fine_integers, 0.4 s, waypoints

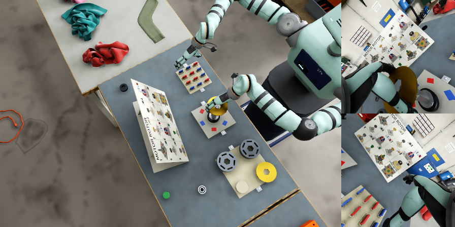R 541 -380 172, 0 0 -100, 100 0 0, 81, tips 13 -31 89, 18 110 90, 3 110 91. L 553 -101 172, 7 1 -100, -99 13 -7, 81, tips 13 16 100, 18 -92 102, 4 -90 105. Base. Camera 930 186 1279, -14 -31 -94, -86 50 -4
54143,-37972,17218,22206,22202,-66,8060,1333,-3128,8919,1786,10975,8986,327,11042,9073,55317,-10126,17181,-20367,23124,-621,8060,1263,1631,10028,1800,-9229,10185,375,-9010,10522,0,0,0

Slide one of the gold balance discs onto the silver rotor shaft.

54117,-37983,17229,22207,22200,-69,8060,1325,-3147,8904,1784,11005,9018,332,11114,9128,55242,-10080,13929,-20299,23254,-492,7975,1071,1062,10196,1772,-8397,10418,368,-8321,10609,10,-11,-2
